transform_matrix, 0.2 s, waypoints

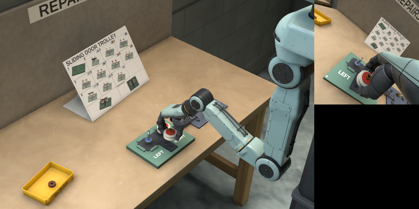R 518 24 97, 2 -1 -100, 100 -1 2, 50, tips 20 21 148, 31 90 150, 8 90 150, -14 51 68. Base. Camera -397 1163 1390, 52 -59 -62, -75 -66 1
matrix: 0.007 1.000 0.021 0.518 1.000 -0.007 -0.005 0.024 -0.005 0.021 -1.000 0.097; gripper: 0.050; thumb: 0.020 0.021 0.148; index: 0.031 0.090 0.150; middle: 0.008 0.090 0.150; ring: -0.014 0.051 0.068
base: 0.000 0.000 0.000

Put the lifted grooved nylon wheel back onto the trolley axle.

matrix: 0.007 1.000 0.016 0.537 1.000 -0.007 -0.005 0.034 -0.005 0.016 -1.000 0.117; gripper: 0.035; thumb: 0.020 0.034 0.147; index: 0.030 0.083 0.149; middle: 0.008 0.083 0.148; ring: -0.014 0.052 0.068
